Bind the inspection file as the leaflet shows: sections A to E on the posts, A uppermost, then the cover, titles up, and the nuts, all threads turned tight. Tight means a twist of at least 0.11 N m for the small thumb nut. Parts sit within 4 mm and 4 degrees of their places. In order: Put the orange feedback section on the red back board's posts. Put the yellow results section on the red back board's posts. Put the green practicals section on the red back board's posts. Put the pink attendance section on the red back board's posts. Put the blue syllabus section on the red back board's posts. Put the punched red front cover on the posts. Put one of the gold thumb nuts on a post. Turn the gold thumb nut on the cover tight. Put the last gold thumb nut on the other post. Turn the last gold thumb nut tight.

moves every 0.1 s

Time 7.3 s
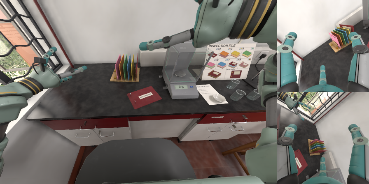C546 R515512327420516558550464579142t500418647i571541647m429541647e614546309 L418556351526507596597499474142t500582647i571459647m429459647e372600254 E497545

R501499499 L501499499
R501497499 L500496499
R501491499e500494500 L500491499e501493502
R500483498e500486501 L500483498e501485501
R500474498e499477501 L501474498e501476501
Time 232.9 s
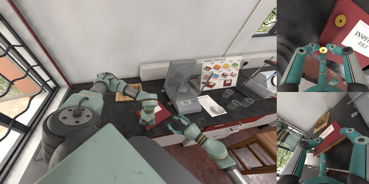C546 R560637328443515580524597499069t500492647i553528647m449530647e606619211 L515651328500600500516500599019t500519647i514491647m485491647e451584356 E543545

L500498500500574501500t500487494i487509491m515509491
L500499499500574500500t500484492i482511488m519511488
L500498499500575500500
L500498499500575500500
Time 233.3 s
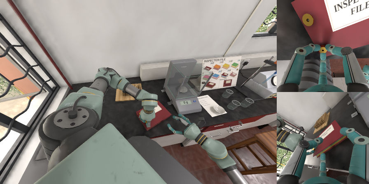C546 R560637328443515580524597499069t500492647i553528647m449530647e606619211 L515651328500600500584500554015t500516646i513491646m486494646e454577359 E543545

L500498499500575500500
L500498499500575501500i484512490m519508490
L500498499500575501500
L500498499500575501500e515477505
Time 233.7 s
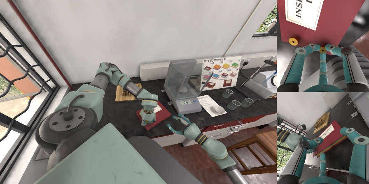C546 R560637328443515580524597499069t500492647i553528647m449530647e606619211 L515651329500600500596500472015t500516646i513491646m486493646e457571360 E543545

L500498499500574500500
L500498499500574500500t500487494i484513489m519508489
L500498499500574500500
L501498499500575501500
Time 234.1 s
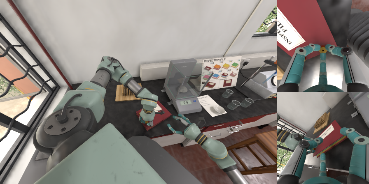C546 R560636328443515580524597499069t500492647i553528647m449530647e606619211 L515651329500600500543500410015t500516646i513491646m487493646e460563362 E543545

L501498498500575501500
L501498498500575501500e520473502
L500498498500575500500
L500498498500575501500
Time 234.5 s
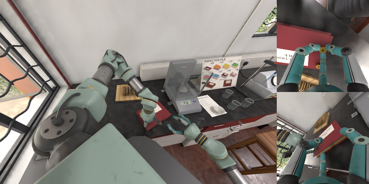C546 R560637328443515580524597499069t500492647i553528647m449530647e605619211 L515652328500600500461500408015t500516646i513492646m487493646e466556362 E543545

L500498498500574501500
L500498498500573501500e520479498
L500498499500570501500e516483498
L500498498500552500500
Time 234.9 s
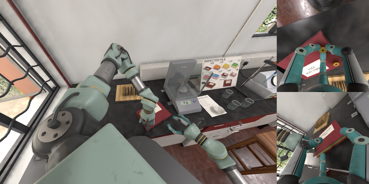C546 R559637328443515580524597499069t500492647i553528647m449530647e605619211 L515652328500600500406500466015t500516646i513492646m487493646e472548362 E543545

hold
Lt500488494i486512491m517506491
Lt500491496i490510493m514504493
hold
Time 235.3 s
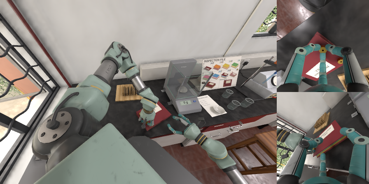C546 R560637328443515580524597499069t500492647i553528647m449530647e605619211 L515651328500600500402500482016t500517646i514492646m487492646e473547362 E543545

Li489510493
Lt500490495i487509492m514506493
Lm513507493
Lt500489495i486508492m513508493
Lm513508492
L499498499500499500500t500494497i492505496m508505496
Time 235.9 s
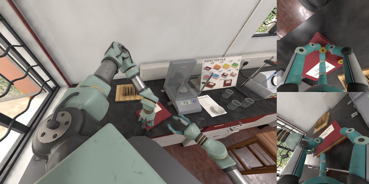C546 R560637328443515580524597499069t500492647i553528647m449530647e605619211 L515651328500600500402500481016t500517646i514493646m488491646e473547362 E543545

L499498499500497500500t500499500i499501500m501500500e497505500
L499498499500492500500t500502500i501500500m499499500e493507501
L499498498500484500500t500503500i502499500m498499500
L499499499500470500500t500504499i503498499m497498499
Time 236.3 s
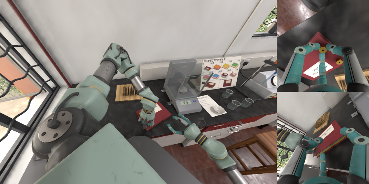C546 R559637328443515580524597499069t500492647i553528647m449530647e605619211 L515651328500600500404500471021t500519646i517492647m486489647e471548362 E543545

L499499499500452500500t500504500i504497500m495498500
L499499499500437500500m495498500
L499499499500428500500i502497501
L500498499501425499500i501498500m497500500
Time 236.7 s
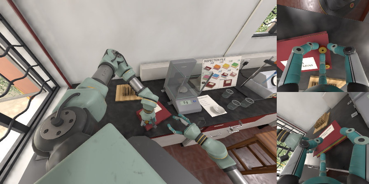C546 R560637328443515580524597499069t500492647i553528647m449530647e606619211 L515651328500600500445500417029t500522646i520489647m481488646e466555363 E543545

L499499499501424499500t500501500
L499499498501424499500
L499499498500424499500
L500499499500425500500
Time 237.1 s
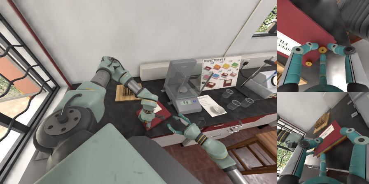C546 R560637328443515580524597499069t500492647i553528647m449530647e606619211 L515651328500600500528500404031t500523646i520488646m480488646e460563362 E543545

L500498499500425500500
L500499499500424500500
L500499498501424499500e491520496
L500499498501424499500
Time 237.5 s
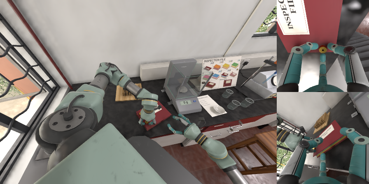C546 R560637328443515580524597499069t500492647i553528647m449530647e606619211 L515651328500600500591500458031t500523646i520488646m480488646e456571360 E543545

L500499498501425499500
L499499499500424500500
L499499499500424500500
L499498499500424500500
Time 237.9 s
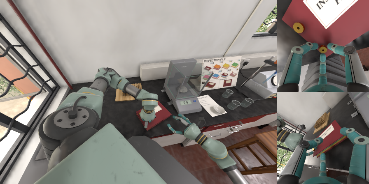C546 R560636328443515580524597499069t500492647i553528647m449530647e606619211 L515651328500600500591500542031t500523646i520488646m480488646e453577359 E543545

L500498499501424499500
L500499499501424499500
L500499498501424500500
L500499498500425500500
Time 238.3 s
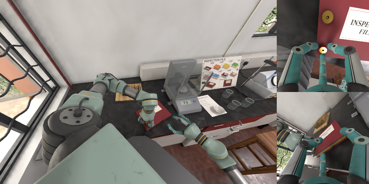C546 R560636328443515580524597499069t500492647i553528647m449530647e606619211 L515651328500600500528500596031t500523646i520488646m480488646e451585356 E543545

L500499498500425500500
L500499499500424499500
L500499499501424499500e497520490
L500499499500435500500
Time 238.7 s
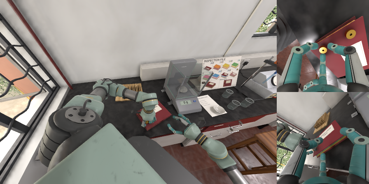C546 R560636328443515580524597499069t500492647i553528647m449530647e606619211 L515651329500600500445500584031t500523646i520488646m480488646e449592352 E543545

L500499498500458500500
L500499499500480500500
hold
hold
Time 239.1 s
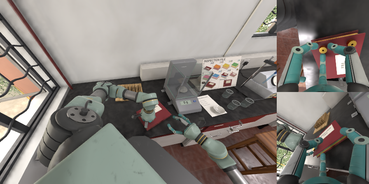C546 R560637328443515580524597499069t500492647i553528647m449530647e606619211 L515651329500600500425500566031t500523646i520488646m480488646e449595351 E543545

hold
L499498498500503500500t500498500i498501500m502502500
L499498498500506500500t500496500i496502500m504502500e502493504
L499498499500514500500m504502500
L500499499500523500500t500496500i496502500m504502500
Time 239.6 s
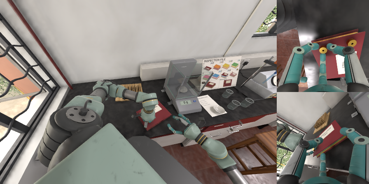C546 R560636328443515580524597499069t500492647i553528647m449530647e606619211 L515651328500600500429500571025t500520646i517490646m482490646e449593352 E543545

L500499499500541500500t500496500i496502500m504502500
L500499499500557500500t500496500i496502500m504503500e507479510
L500498499500569500500t500496500i496502500m500500499
L500498499500574500500t500500501i500501500m501501500
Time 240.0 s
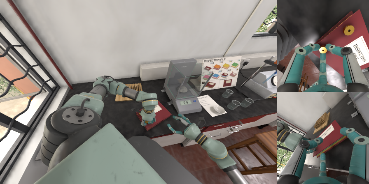C546 R560636328443515580524597499069t500492647i553528647m449530647e606619211 L515651328500600500477500597019t500517647i514491647m484492647e450587355 E543545

L500499499500575500500t500495497i493505496m508504496
L500499499500576500500t500489494i487509491m515508492
L500499499500576501500t500484492i482512488m519511489
L500498498500576501500
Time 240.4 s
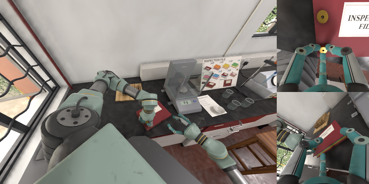C546 R560637328443515580524597499069t500492647i553528647m449530647e606619211 L515651328500600500559500581016t500516646i513492646m486492646e452580357 E543545

L500498498500576500500
L500498498500576500500
L500498498500576500500m516510490
L500498498500576500500
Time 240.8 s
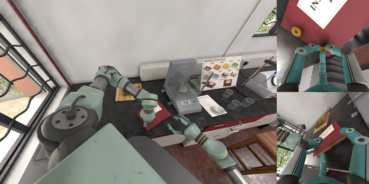C546 R560637328443515580524597499069t500492647i553528647m449530647e606619211 L515651328500600500600500508015t500516646i513492646m488492646e455574360 E543545

L500498498500576501500e513474507
L500497498500575501500i484512489m515511490
L500497498500574501500
L500498498500573501500e512483503
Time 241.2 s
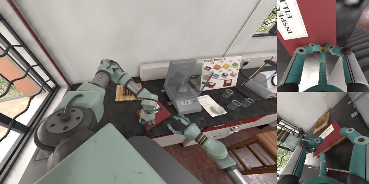C546 R560637327443515580524597499069t500492647i553528647m449530647e606619211 L515651328500600500572500430015t500516646i513492646m488492646e459566361 E543545

L499498498500574500500
L499498498500575500500
L499498498500576500500t500485492m514512491
L499498498500576501500
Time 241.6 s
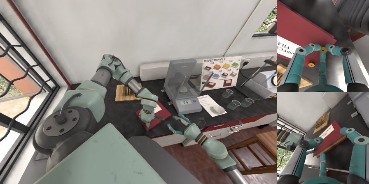C546 R559636327443515580524597499069t500492647i553528647m449530647e606619211 L515651328500600500495500400015t500516646i513492646m487492646e462560362 E543545

L499498499500576501500
L499497499500576501500
L499497499500575501500e523471499
L499497499500573501500
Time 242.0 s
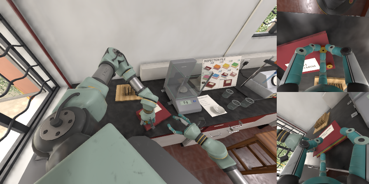C546 R559636328443515580524597499069t500492647i553528647m449530647e605619211 L514651328500600500421500439015t500516646i513492646m487492646e468552362 E543545

L500498499500554500500
L500498499500531500500i485513490
hold
hold
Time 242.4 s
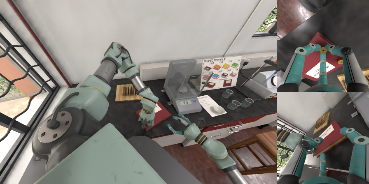C546 R560637328443515580524597499069t500492647i553528647m449530647e605619211 L515651328500600500402500482015t500516646i513493646m486493646e473547362 E543545

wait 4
L500497499
hold
hold
L500497499501498500500t500491496i491507495m508507495
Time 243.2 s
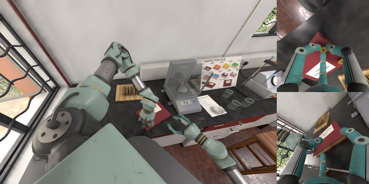C546 R560637328443515580524597499069t500492647i553528647m449530647e605619211 L515651328500600500402500482015t500517646i513493646m487493646e473547362 E543545

L500497499501494500500t500499500i499501500m501501500e495506501
L500497499500486500500t500501500i501499500m499499500
L500497499500477500500t500502500i502498500m498498500
L499498499500459500500t500503499i503498499m497498499
